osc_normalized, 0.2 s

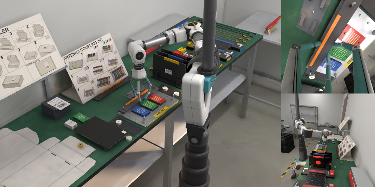R 427 -282 32, -7 2 -100, -96 25 7, 45, tips 0 -35 200, 22 14 199, -22 13 199. Base. Camera -357 1533 1368, 33 -77 -55, -92 -39 0

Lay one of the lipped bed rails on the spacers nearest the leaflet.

[-0.001, 0.001, -0.002, 0.000, 0.000, 0.000, 0.66, 0.000, 0.000, 0.000, 0.000, 0.000, 0.000, 0.000, 0.000, 0.000, 0.000, 0.000, 0.000]
